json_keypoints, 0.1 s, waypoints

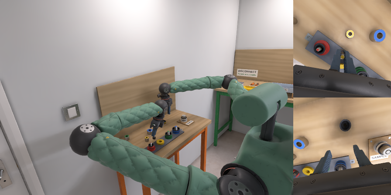R 746 -192 107, 0 0 -100, 2 -100 0, 58. L 651 37 77, 25 12 -96, 42 -91 -1, 10. Base. Camera -59 674 673, 72 -61 -33, -67 -74 -9
{"right": {"points": [746.0, -192.2, 226.5, 744.9, -152.7, 106.6, 746.5, -231.1, 106.4]}, "left": {"points": [620.8, 22.0, 192.7, 657.4, 23.2, 77.4, 644.5, 50.7, 77.6]}, "base": [0.0, 0.0, 0.000]}

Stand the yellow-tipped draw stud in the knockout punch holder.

{"right": {"points": [745.1, -191.0, 226.6, 744.9, -152.2, 106.5, 745.8, -230.6, 106.8]}, "left": {"points": [597.7, -2.0, 191.0, 631.6, 4.6, 75.6, 622.2, 22.3, 75.6]}, "base": [0.0, -0.1, 0.000]}
